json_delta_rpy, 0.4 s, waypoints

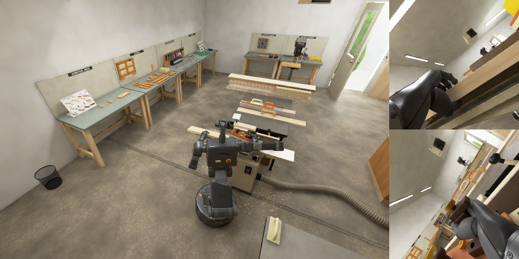R 416 -402 1008, 73 64 22, 65 -76 5, 0, tips 14 49 120, 22 49 125, 5 46 123, -13 47 122, -29 46 108. L 575 76 844, 76 -40 -51, -45 24 -86, 26, tips 17 -29 123, 29 -70 125, 5 -70 125, -12 -69 122, -27 -68 109. Base. Camera -1254 297 2289, 80 -2 -59, -4 -100 -1

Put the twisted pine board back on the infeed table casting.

{"right": {"position": {"x": -1.0, "y": 0.6, "z": 4.2}, "rotation": {"roll": 0.5, "pitch": 0.2, "yaw": -0.1}, "thumb": {"thumb_x": 9.0, "thumb_y": 38.1, "thumb_z": -28.0}, "index": {"index_x": -4.4, "index_y": -27.9, "index_z": -17.0}, "middle": {"middle_x": 0.6, "middle_y": -9.2, "middle_z": -6.6}, "ring": {"ring_x": 0.0, "ring_y": 0.7, "ring_z": 0.0}, "little": {"little_x": 2.3, "little_y": -0.1, "little_z": -0.1}}, "left": {"position": {"x": 11.3, "y": -1.7, "z": 32.3}, "rotation": {"roll": 8.0, "pitch": 15.2, "yaw": 1.1}, "grip": 0.12, "thumb": {"thumb_x": 4.0, "thumb_y": -45.5, "thumb_z": -26.1}, "index": {"index_x": -9.9, "index_y": 32.0, "index_z": -13.0}, "middle": {"middle_x": 0.0, "middle_y": 16.8, "middle_z": -6.6}, "ring": {"ring_x": 1.0, "ring_y": 10.0, "ring_z": -3.0}, "little": {"little_x": -0.1, "little_y": 0.2, "little_z": 0.0}}}
